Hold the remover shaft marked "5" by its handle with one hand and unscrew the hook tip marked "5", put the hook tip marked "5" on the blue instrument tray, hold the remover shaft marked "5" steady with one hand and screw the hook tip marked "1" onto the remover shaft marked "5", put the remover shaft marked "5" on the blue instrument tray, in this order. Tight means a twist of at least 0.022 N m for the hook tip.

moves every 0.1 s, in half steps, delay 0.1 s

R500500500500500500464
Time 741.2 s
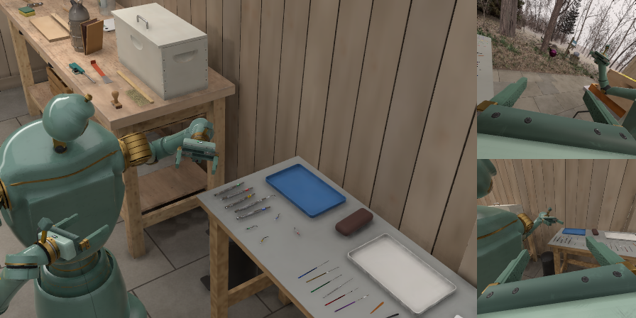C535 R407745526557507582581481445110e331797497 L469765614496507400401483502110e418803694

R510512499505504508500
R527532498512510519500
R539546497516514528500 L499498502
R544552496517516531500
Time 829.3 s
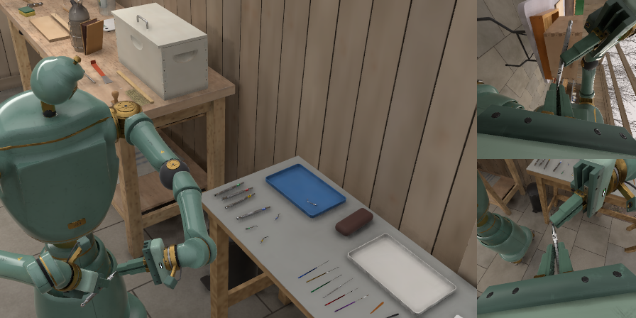C535 R420766491540574554590482460009e336741496 L426768502404527492472406519004e456741575

L498498499487498471500
L497496501483498466500
L497496501481498465500
L497496501481496465500
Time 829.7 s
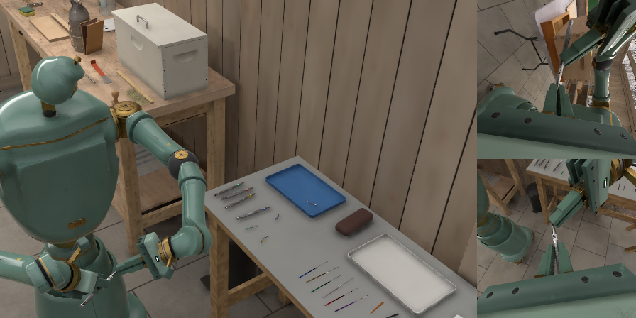C535 R420766491540574554590482459009e336741496 L426768502413547487451417528004e464734581

L497498501482496464500
L496498502482498464500
L496498502483498466500
L496498502483498466500
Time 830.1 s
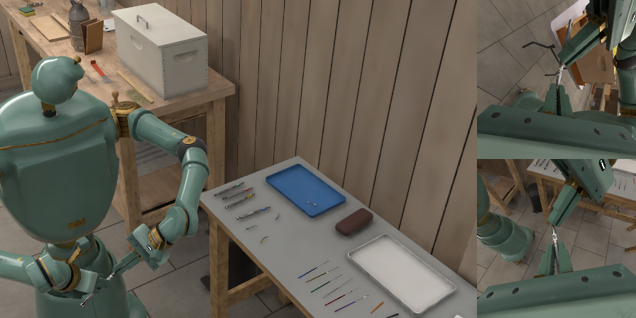C535 R419766491539574554590482460009e336741497 L425768502428566478431437536004e470726587

L497498501484498465500
L496498502482498464500e504450516
L496498502482498468500
L496498502489498479500
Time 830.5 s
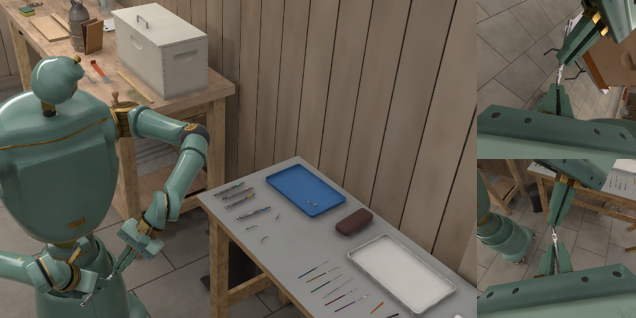C535 R419765491539574554590482460009e336740497 L425767502447578467418461542004e471716591

L497500501
hold
hold
L498498503
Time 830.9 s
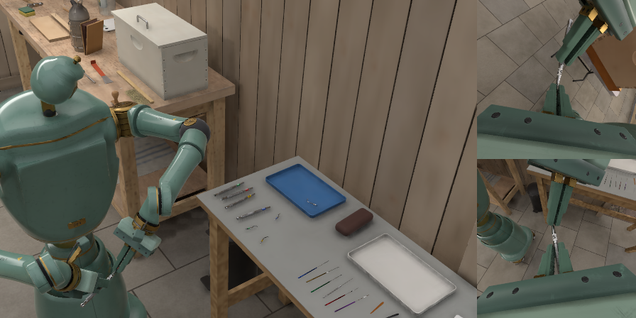C535 R420766491539574554590482460009e336741497 L425767502450580466416465542004e471715591

L499500506
hold
hold
hold
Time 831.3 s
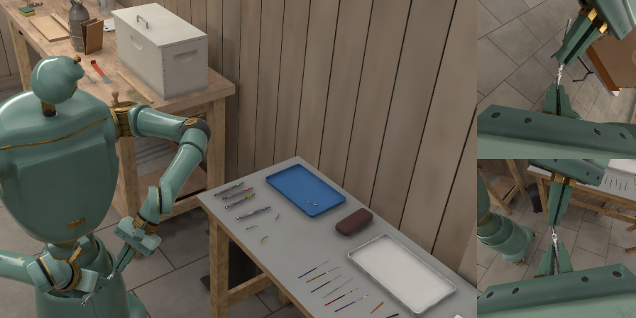C535 R420766491539574554590482460009e336741497 L426767503450579466416465542004e471715591

L497500501
L497500498502500501530
hold
hold
hold
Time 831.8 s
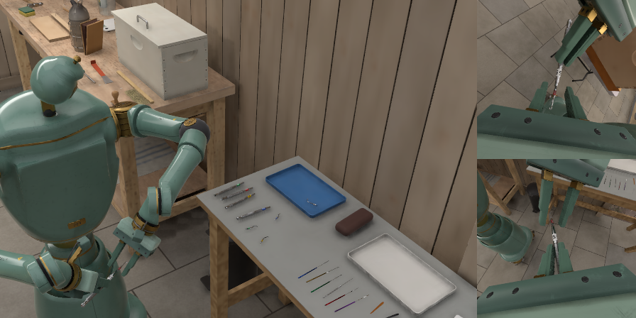C535 R420766491540574554590482460009e336741497 L425767502450579466416465542034e471715591

L499498502497500501500
L501498503487496506500
L501498503477490512500
L503496502470486515500
L501496503469486517500
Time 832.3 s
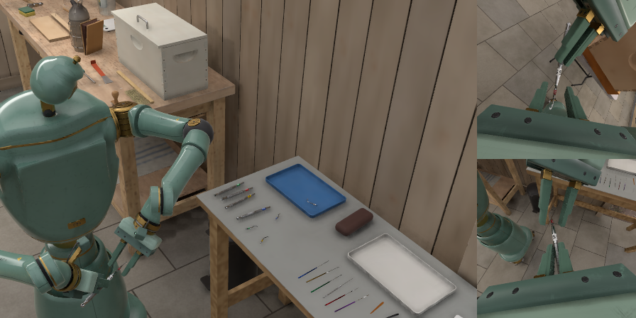C535 R420766491540574554590482460009e336741497 L425767502447572455416465542034e476719597

L501496503469486517500
L501496503469488517500
L502498504469488517500
L502498504469486517500
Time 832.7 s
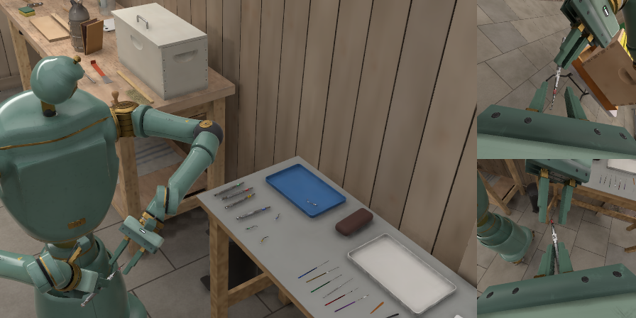C535 R420766491540574554590482460009e336741497 L425767503445554436416465542034e482727606

L500498504466486517500
L500500504468486518500
L501500505469488517500
L500500504469488517500
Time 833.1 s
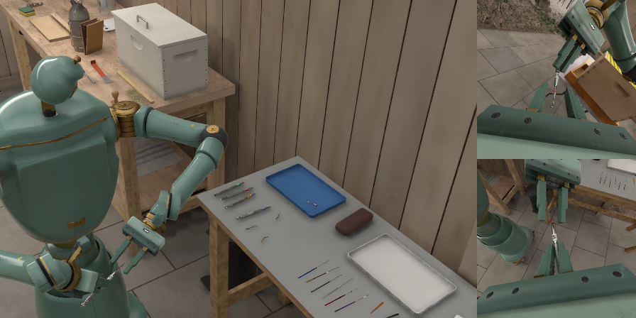C535 R420766491540574554590482460009e336741497 L426767503447531421417464542034e485736612

L500502504467486516500
L500502504467486516500
L501502505469486517500
L501502505472488516500e489564510
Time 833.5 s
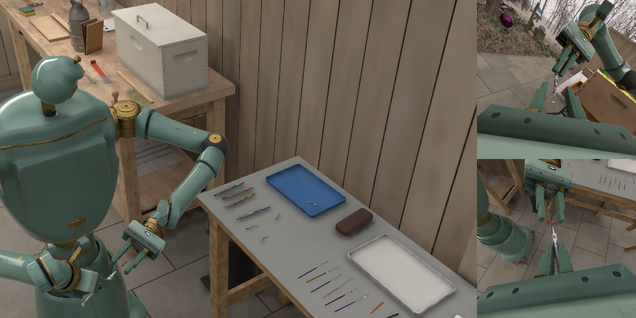C535 R420766491540574554590481460009e336741497 L426767504453506412417464542034e484748615

L500502504480492509500
hold
hold
hold
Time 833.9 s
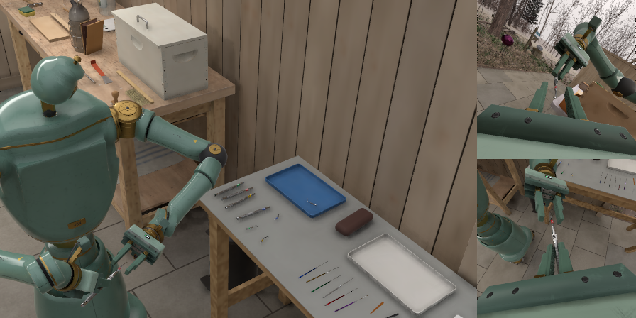C535 R420766491540574554590481460009e336741497 L426768505457493410417464543034e483753616

hold
L500498500519502539500
L499498502537506578500
L499498502545508597500e494530510
L499498502547508598500
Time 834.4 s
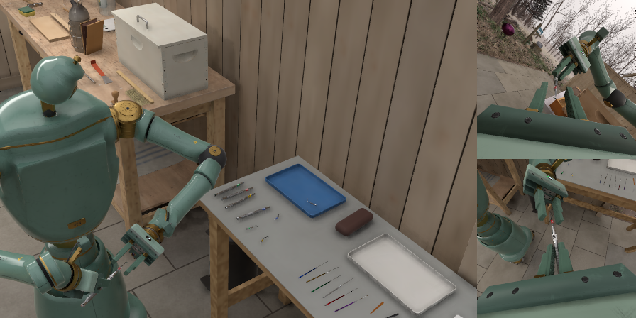C535 R420766491540574554590482460009e336741497 L426768505457493410437431535034e482758618

L500498500547508598500
L499500502547508598500e487538513
L499500502546508595500
L499498502542508590500
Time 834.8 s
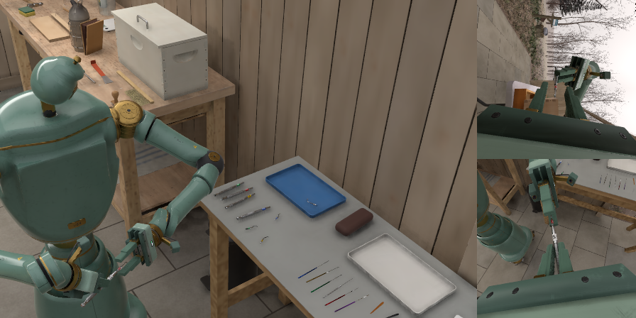C535 R420765491540574554590481460009e336741497 L426768505457493410502400507034e480765620

L499498502526504558500
L502498501510502522500
L500498500
hold
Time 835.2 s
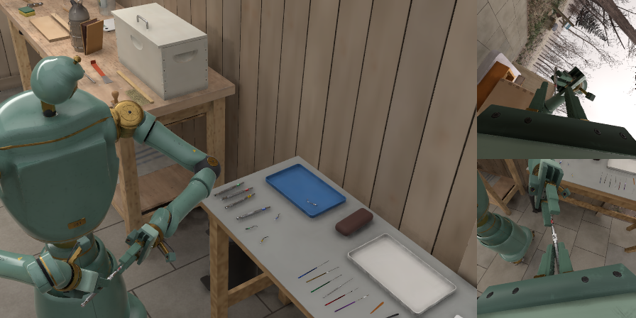C535 R420766491540574554590482460009e336741497 L426767505457493410536407490034e477770621

L499498502
hold
hold
L498500496499500497484
L495502492
